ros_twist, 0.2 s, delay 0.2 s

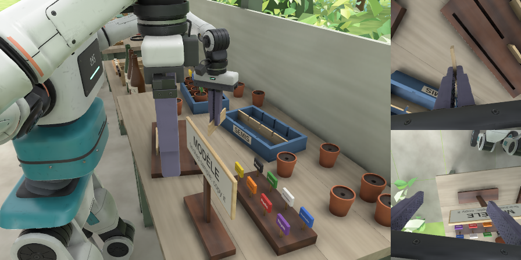R 340 -350 324, 0 0 -100, 0 100 0, 128. L 473 105 119, -1 0 -100, -86 51 0, 5. Base. Camera 353 -748 563, 6 87 -49, 100 -8 -2

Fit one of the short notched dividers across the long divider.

right_twist: {linear: {x: 0.000, y: 0.000, z: 0.000}, angular: {x: 0.00, y: 0.00, z: 0.00}}
right_gripper: {position: 0.128}
left_twist: {linear: {x: 0.189, y: 0.089, z: 0.000}, angular: {x: 0.02, y: 0.02, z: -0.71}}
left_gripper: {position: 0.000}
cmd_vel: {linear: {x: 0.000, y: 0.000}, angular: {z: 0.00}}
